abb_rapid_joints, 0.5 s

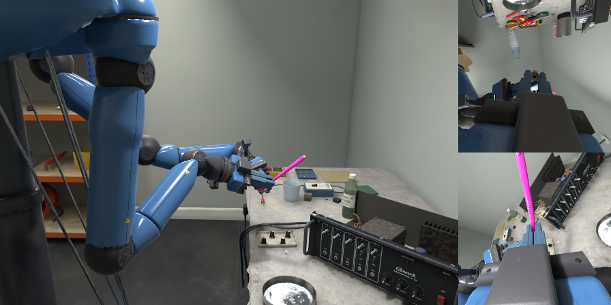R joints -16 -19 135 -47 -62 77, 474 -250 1009, 84 -43 -35, -55 -67 -51, 5. L joints -24 35 54 80 -90 69, 497 -211 980, -40 -90 -17, 84 -44 33, 18. Torso joints 673. Base. Camera -277 -909 1393, 65 71 -28, 74 -67 0
T_ROB_R: MoveAbsJ [-16.4,-19.4,135.1,-46.7,-62.4,77.0], vmax, fine, tool0;
T_ROB_R: g_MoveTo 5.5;
T_ROB_L: MoveAbsJ [-24.1,35.0,54.0,80.1,-89.9,69.4], vmax, fine, tool0;
T_ROB_L: g_MoveTo 18.2;
Set_torso [672.9];
Set_base [0.0,0.0,0.0];

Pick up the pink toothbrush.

T_ROB_R: MoveAbsJ [-18.0,-20.5,133.0,-55.6,-58.2,84.6], vmax, fine, tool0;
T_ROB_R: g_MoveTo 0.0;
T_ROB_L: MoveAbsJ [-24.0,35.2,53.9,79.8,-90.1,124.1], vmax, fine, tool0;
T_ROB_L: g_MoveTo 0.0;
Set_base [0.1,-0.1,0.0];
